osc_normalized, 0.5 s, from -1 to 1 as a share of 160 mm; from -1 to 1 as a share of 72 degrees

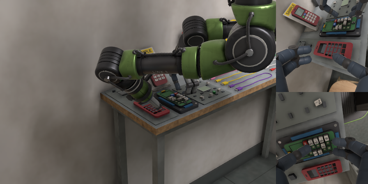R 385 67 42, -7 2 -100, -98 21 7, 41, tips 0 -31 131, 12 28 131, -12 28 130. L 396 221 84, 55 -66 -52, -80 -24 -55, 40, tips 0 29 130, 12 -28 131, -12 -28 131. Base. Camera -349 811 534, 72 -54 -42, -61 -79 -3

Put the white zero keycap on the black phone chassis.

[0.060, -0.207, 0.026, 0.044, -0.011, -0.018, 0.73, 0.000, 0.076, -0.004, 0.000, -0.065, 0.001, 0.000, -0.066, 0.005, 0.001, 0.002, -0.001, 0.000, 0.000, 0.000, 0.36, 0.000, 0.000, 0.000, 0.000, 0.000, 0.000, 0.000, 0.000, 0.000, 0.000, 0.000, 0.000]
